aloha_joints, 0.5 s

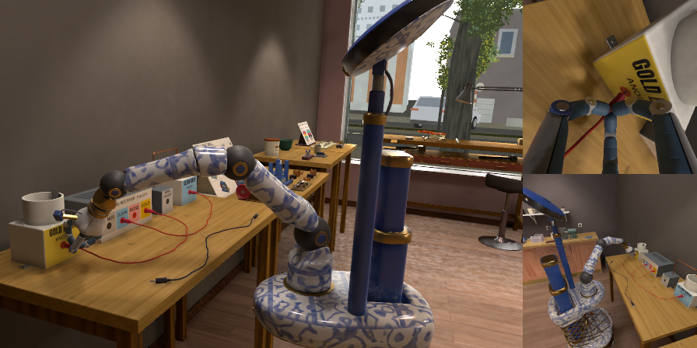R joints -27 42 -17 67 -16 44 106, 742 120 911, 57 -21 -80, 7 -95 30, 5, tips 0 -9 134, 10 6 132, -9 6 134. Torso joints 383. Base. Camera 207 1230 1374, 1 -98 -20, -100 -2 4
[-0.472, 0.729, -0.292, 1.161, -0.271, 0.762, 1.858, 0.04, 0.000, -0.009, 0.134, 0.010, 0.006, 0.132, -0.009, 0.006, 0.134, 0.383, 0.000, 0.000, 0.000]

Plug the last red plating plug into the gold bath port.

[-0.508, 0.751, -0.354, 1.185, -0.325, 0.660, 1.924, 0.05, 0.000, 0.009, 0.118, -0.010, -0.005, 0.114, 0.013, -0.008, 0.111, 0.383, 0.000, 0.000, 0.001]
